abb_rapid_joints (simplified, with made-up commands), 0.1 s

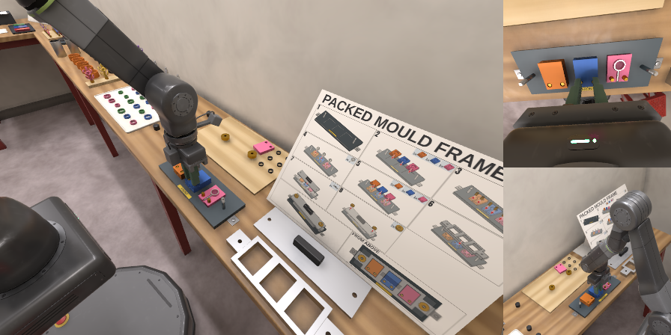R joints 6 35 111 0 34 2, 418 -106 48, 0 0 -100, -14 -99 0, 21. Torso joints 436. Camera 193 -479 482, 57 44 -69, 63 -78 2
MoveAbsJ [6.3,34.9,111.0,-0.1,33.9,1.6], v10, fine, tool0;
g_MoveTo 21.1;
Set_torso [436.4];

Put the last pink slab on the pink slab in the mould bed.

MoveAbsJ [6.4,34.5,108.4,0.0,37.0,-2.4], v150, fine, tool0;
g_MoveTo 61.1;
